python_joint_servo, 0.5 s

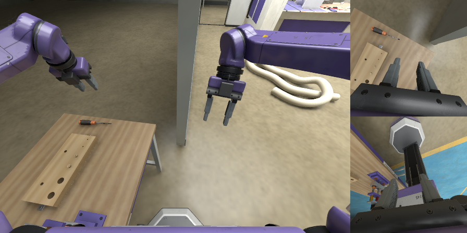R joints 143 32 47 98 121 114 24, 391 -128 377, -48 16 -87, -32 -95 0, 50. L joints 134 62 64 100 65 104 12, 545 332 384, 34 6 -94, 17 -99 0, 38. Torso joints 750. Base. Head 0 50. Camera 125 0 701, 64 0 -76, 0 -100 0
right.servo_j([2.501, 0.552, 0.827, 1.709, 2.117, 1.998, 0.415])
right.gripper.move(0.050)
left.servo_j([2.343, 1.077, 1.122, 1.751, 1.131, 1.818, 0.213])
left.gripper.move(0.038)
torso.move(0.750)
base.move(0.000, 0.000, 0.000)
head.move(-0.001, 0.872)

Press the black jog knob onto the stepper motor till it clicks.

right.servo_j([2.495, 0.547, 0.826, 1.699, 2.115, 2.001, 0.409])
left.servo_j([2.339, 1.071, 1.122, 1.742, 1.134, 1.815, 0.211])
base.move(-0.114, 0.000, -0.003)
